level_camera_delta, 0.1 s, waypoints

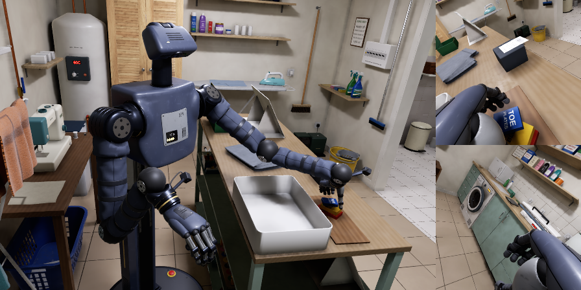R -2 565 618, 27 94 -21, 75 -34 -57, 40, tips 15 19 124, 21 74 125, 4 74 125, -12 75 122, -27 77 109. L 538 688 1115, 27 96 7, 7 5 -100, 83, tips 15 2 125, 21 -96 125, 4 -96 125, -13 -96 121, -28 -96 106. Base. Camera 769, 3 40 92, 100 -7 0

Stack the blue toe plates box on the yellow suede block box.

R501500501501499500501t500499501i500500500m500500500r500500500l500500500 L506500502500470500501t500500500i500500500m499500500r500500500l500500500 B500500500
